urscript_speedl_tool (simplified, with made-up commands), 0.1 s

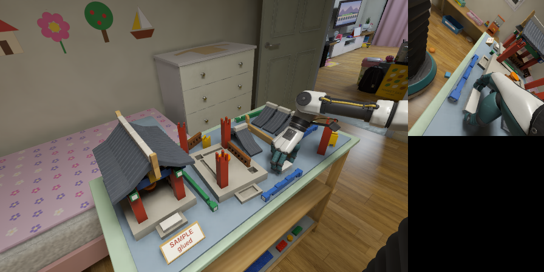R 262 512 555, 0 100 0, -83 0 -56, 66, tips 15 7 124, 24 88 126, 7 87 125, -10 40 66, -21 39 60. Base. Camera 545, -4 55 84, 100 7 0

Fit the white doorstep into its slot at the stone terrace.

speedl(in_tool([0.000, 0.000, 0.000, 0.00, 0.00, 0.00]), a=5)
rq_move(100)
set_thumb([0.000, 0.000, 0.000])
set_index([0.000, 0.000, 0.000])
set_middle([0.000, -0.011, 0.000])
set_ring([0.000, 0.000, 0.000])
set_little([0.000, 0.000, 0.000])
set_base([0.000, 0.000, 0.00])
